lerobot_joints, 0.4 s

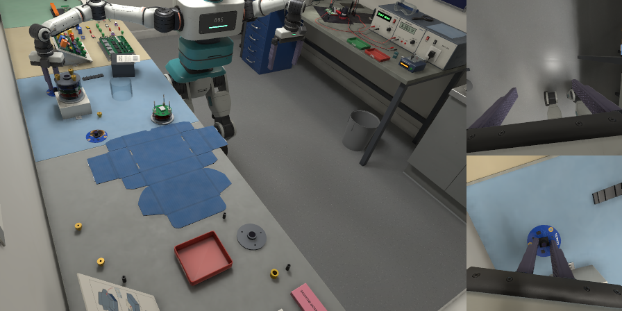R joints 87 128 -94 69 -86 85 -35, 9 -764 26, 0 0 -100, 41 91 0, 28. L joints 122 29 -104 82 -63 97 -129, 491 155 235, 0 0 -100, 0 -100 0, 128. Torso joints 298. Base. Camera 1548 -826 948, -59 44 -68, 50 86 11
{"right_j1.pos": 87.4, "right_j2.pos": 128.4, "right_j3.pos": -93.8, "right_j4.pos": 69.3, "right_j5.pos": -86.4, "right_j6.pos": 85.1, "right_j7.pos": -35.1, "right_grip.pos": 22, "left_j1.pos": 122.2, "left_j2.pos": 29.0, "left_j3.pos": -103.6, "left_j4.pos": 81.7, "left_j5.pos": -62.7, "left_j6.pos": 96.9, "left_j7.pos": -129.0, "left_grip.pos": 100, "t1.pos": 298.1, "forward.pos": 0.0, "left.pos": 0.0, "turn_left.pos": 0.0}

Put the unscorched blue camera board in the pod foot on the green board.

{"right_j1.pos": 87.8, "right_j2.pos": 128.4, "right_j3.pos": -94.7, "right_j4.pos": 69.2, "right_j5.pos": -86.3, "right_j6.pos": 84.4, "right_j7.pos": -35.2, "right_grip.pos": 0, "left_j1.pos": 122.3, "left_j2.pos": 29.0, "left_j3.pos": -103.6, "left_j4.pos": 81.7, "left_j5.pos": -62.7, "left_j6.pos": 96.9, "left_j7.pos": -129.0, "left_grip.pos": 100, "t1.pos": 298.1, "forward.pos": 0.0, "left.pos": 0.0, "turn_left.pos": 0.0}
